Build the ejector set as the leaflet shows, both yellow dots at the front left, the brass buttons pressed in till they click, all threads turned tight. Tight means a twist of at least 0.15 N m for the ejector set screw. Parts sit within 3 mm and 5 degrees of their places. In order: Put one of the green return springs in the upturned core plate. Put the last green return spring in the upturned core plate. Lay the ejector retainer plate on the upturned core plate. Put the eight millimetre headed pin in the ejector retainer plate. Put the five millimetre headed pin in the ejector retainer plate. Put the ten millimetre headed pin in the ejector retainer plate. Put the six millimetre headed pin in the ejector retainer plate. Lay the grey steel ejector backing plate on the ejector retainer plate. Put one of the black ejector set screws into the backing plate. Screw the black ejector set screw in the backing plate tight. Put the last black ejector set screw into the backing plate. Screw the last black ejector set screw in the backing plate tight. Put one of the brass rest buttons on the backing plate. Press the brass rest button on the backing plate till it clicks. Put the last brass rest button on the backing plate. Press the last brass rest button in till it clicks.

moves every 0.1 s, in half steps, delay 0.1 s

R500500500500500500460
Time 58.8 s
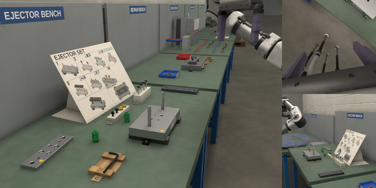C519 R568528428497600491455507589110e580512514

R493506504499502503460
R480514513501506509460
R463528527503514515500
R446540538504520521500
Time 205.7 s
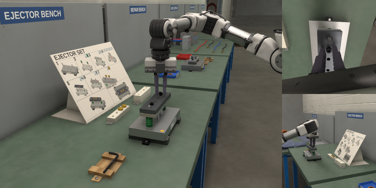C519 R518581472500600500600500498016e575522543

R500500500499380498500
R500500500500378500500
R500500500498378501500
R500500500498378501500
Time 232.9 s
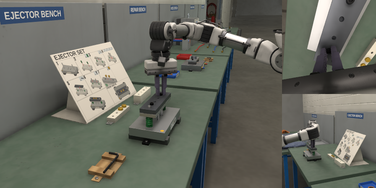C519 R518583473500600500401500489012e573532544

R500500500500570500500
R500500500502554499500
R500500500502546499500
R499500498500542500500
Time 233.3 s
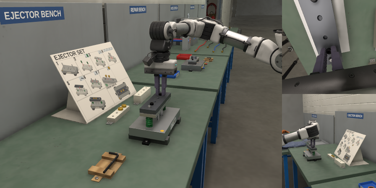C519 R518583473500600500409500542012e574529544

R499500498500542500500
R500500500500542500500
R500500500500542500500
R500500500500542500500
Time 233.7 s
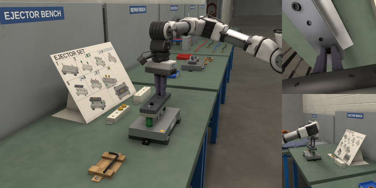C519 R518583473500600500427500568012e574527544

R500500500502542499500
R502500499502542499500
R502500499500544500500
R502500499500538500500
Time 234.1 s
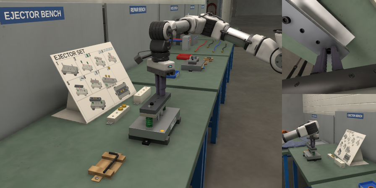C519 R518583473501600500451500587011e575524543

R500500500500528500500
R499500498500518500500
R499500498500516500500e498508501
R500500500500514500500e495516503
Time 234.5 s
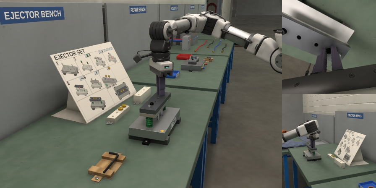C519 R518583473500600500470500596011e575523543

R500500500500514500500e496518505
R500500500500516500500
R502500499500516500500
R502500499500514500500
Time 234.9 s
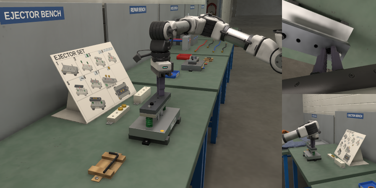C519 R518583473500600500481500598011e575525543

R500500500500514500500
R500500500500516500500
R499500498500516500500e498504501
R500500500500496500500e500500500
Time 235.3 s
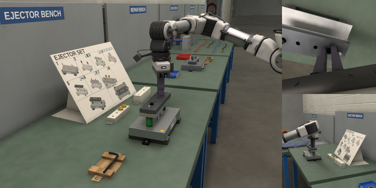C519 R518583473500600500491500600012e575524543

hold
hold
hold
hold
R500500500500524500500
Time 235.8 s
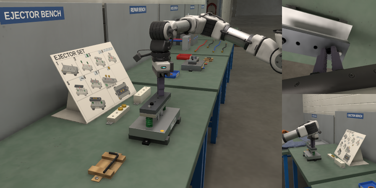C519 R518583473500600500489500599012e575524543

R500500500500550500500
R500500500500562500500e500502500
R500500500500558500500e495518503
R500500500500538500500
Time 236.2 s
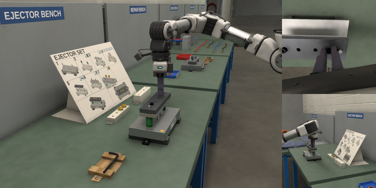C519 R518583473500600500517500598012e575524543

hold
hold
hold
R500500500500500500517
hold
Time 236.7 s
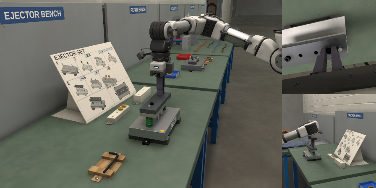C519 R518583473500600500534500594012e575525544

hold
hold
hold
R503500508502500499500
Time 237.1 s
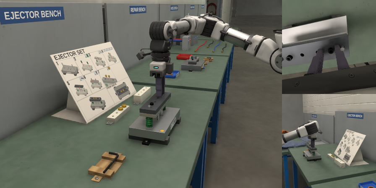C519 R518583472499600499534501594028e575525543

R503494508
R501480509503498501500
R488474518500492507500
R466478532496482519500
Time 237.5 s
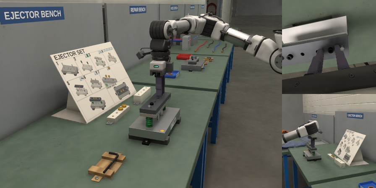C519 R517581472499600499532501595029e575525543

R444502542492472532500
R426518551491464542500
R419526558492458550500
R415534560496456555500
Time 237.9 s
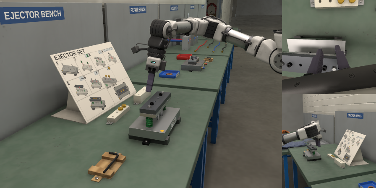C519 R505581482475596491509512599029e581528552

R415542560498458556500
R419550558503462555500
R427550553505468552500
R439544542504476543500
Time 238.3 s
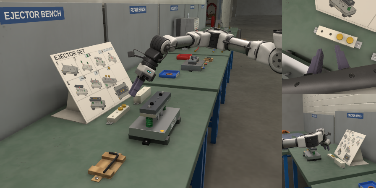C519 R489589493448583480478510597029e589542563

R455536527503484529500
R470528513503492515500
R484520501502498506500
hold
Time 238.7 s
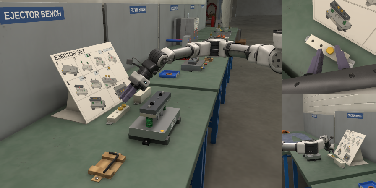C519 R479598499433570474464500593029e592553567

R498502501
R500500500500500500500
R500500500
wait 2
R491514494
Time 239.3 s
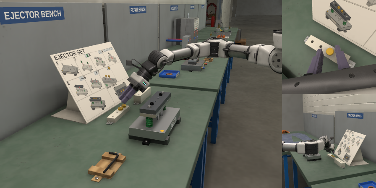C519 R479598499433570474464500593029e592554566

R483528489
R485534491
R489530495
R494518499
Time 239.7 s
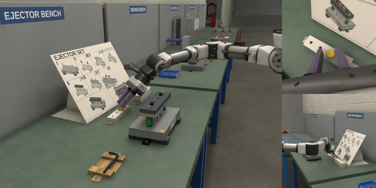C519 R477602497433570474464500593029e590557565

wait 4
R500500500500500500471
hold
hold
hold
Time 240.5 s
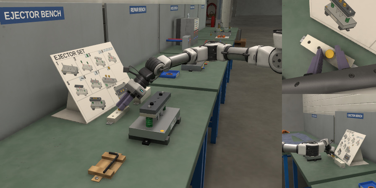C519 R475605497433570474464500593029e589558564

hold
hold
R500492500
R500476500
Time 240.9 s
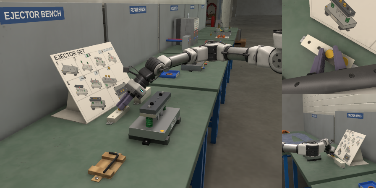C519 R475605497433570474464500593020e589558564

R507458493
R521442481
R537432469
R550426455
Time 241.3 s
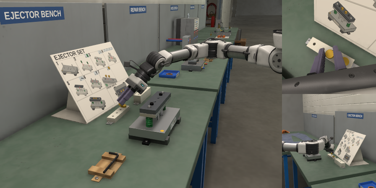C519 R477599496433570474464500593020e590554565

R558430445
R560438439
R560448432500502500500
R559460423
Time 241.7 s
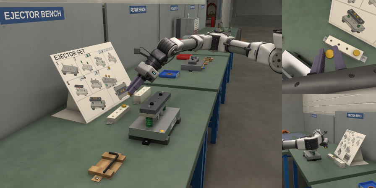C519 R489583485433569474465500594020e591545565

R558470417500502500500
R558480414500502500500
R554486419500502500500
R547488426500502500500
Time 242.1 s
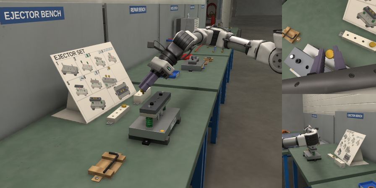C519 R502576467432569476466500594020e587539561

R536498445
R520512468
R508518487
hold
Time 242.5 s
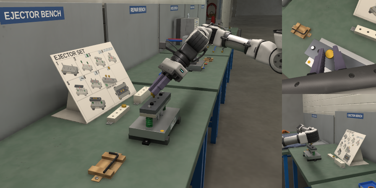C519 R510575456432569476467500594020e581536555

hold
R500500500
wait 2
R500508500500502500500
R501514497
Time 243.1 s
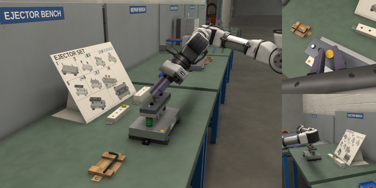C519 R510577455432569476467500594020e580537555

R501518497
R502516499
hold
hold
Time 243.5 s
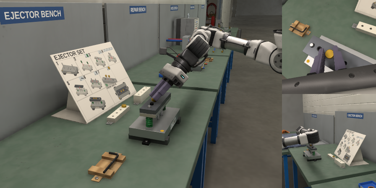C519 R510579455432569477468500595020e580539554

R500500500
hold
R500500500500500500510
R500500500500500500507
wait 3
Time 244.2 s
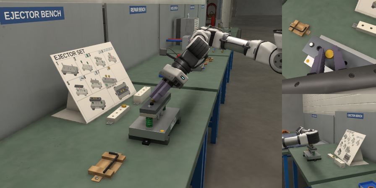C519 R510580455432569477468500595020e580539554

hold
hold
R500492500
R500484500
R501486502
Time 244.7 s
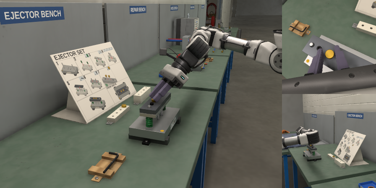C519 R510580455432569477468500595027e580539554

hold
hold
hold
R499500498500500500473
hold
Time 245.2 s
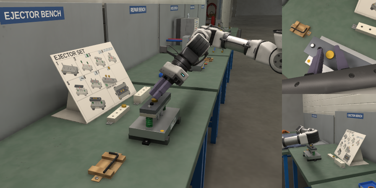C519 R510578455432569477468500595027e580538555

R500500500
hold
hold
hold
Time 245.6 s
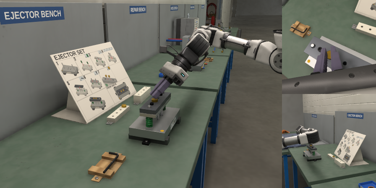C519 R510578455432569477468500595003e580538554

hold
hold
R500502500
R500506500
R500510500e500498500
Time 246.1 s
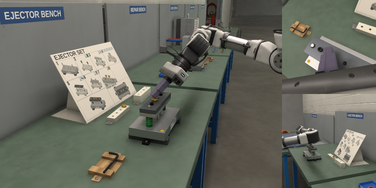C519 R510578455432569477468500595000e580538554

R500512500
R500516500
R500522500
R500526500
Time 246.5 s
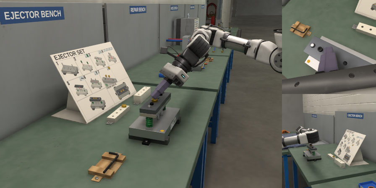C519 R510579455431568476468500595000e580538555

R499530503502500496500
R499536503
R498538501
R498544501
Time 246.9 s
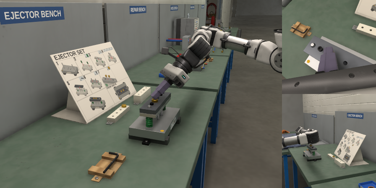C519 R511579455430567476467500594000e580539555

R497548502
R496504501499500498500
R496504501501500497500
hold
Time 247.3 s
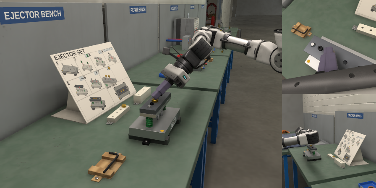C519 R510579455429566475467500594000e581539555

hold
R500506500
hold
R500504500
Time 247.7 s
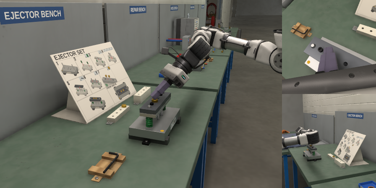C519 R510579454429566475467500594000e580539555

R500494500
R500484500
R500484500
hold
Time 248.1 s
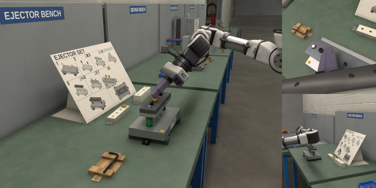C519 R510577454430567476467500594000e580538555

hold
hold
R500500500500500500529
hold
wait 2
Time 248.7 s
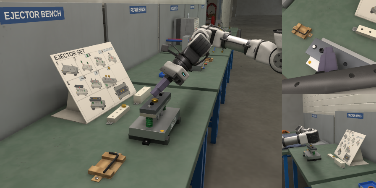C519 R510576454430567476467500594000e580538555

hold
hold
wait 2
R496496505
R493486514500502500500
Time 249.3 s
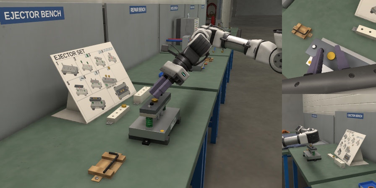C519 R510576454430567476467500594029e580538555

R483486535500506500500
R470498563501510497500
R456510586501514497500e534508533
R447516604501516497500e540506536
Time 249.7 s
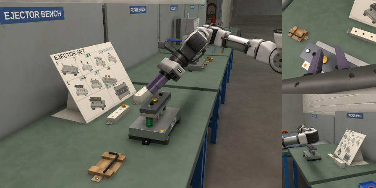C519 R506575462429567479471500596029e584537558

R445520613501516497500
R444524616501518497500
R445534610499518498500
R447552602499516498500
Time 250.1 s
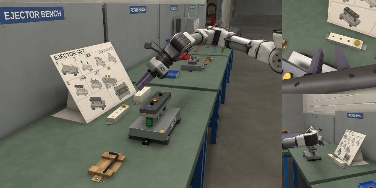C519 R495579485429569488483500599029e591540565

R456566586500514500500
R468572564500510500500
R476562540500508500500
R480544520
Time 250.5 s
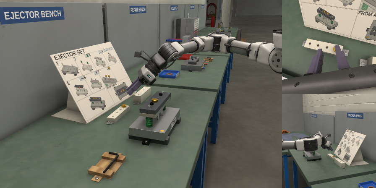C519 R485592503428569494492501600029e594549568

R487524506
R494510502
hold
hold
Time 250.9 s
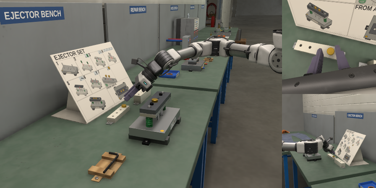C519 R482598506428569496494500600029e593553567

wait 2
R494508499
R490516499e491498494
R483524499e488506493
R481526500
